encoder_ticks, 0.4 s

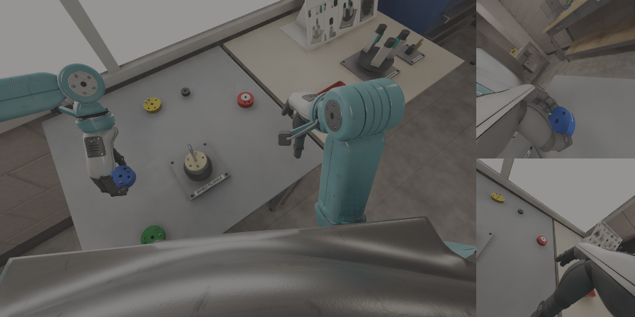R joints 13 -4 -17 144 -13 -115 7, 380 -156 961, -1 0 -100, 100 0 -1, 96, tips 15 -12 123, 21 106 124, 4 106 125. L joints 83 51 -99 104 107 -95 -125, 336 265 888, 0 0 -100, 100 5 0, 50, tips 15 -15 124, 22 -80 125, 4 -80 125. Torso joints 323. Base. Camera 125 -6 1357, 44 -4 -90, -9 -100 0
2197,2001,1857,3683,1901,739,2130,96,15,-12,123,21,106,124,4,106,125,2995,2625,924,3227,3270,972,626,50,15,-15,124,22,-80,125,4,-80,125,323,0,0,2048

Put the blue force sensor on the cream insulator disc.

2198,2001,1856,3685,1900,737,2130,96,15,-12,123,21,106,124,4,106,125,3020,2665,1002,3275,3386,1107,973,35,17,-37,120,21,-65,123,5,-72,123,322,0,0,2048
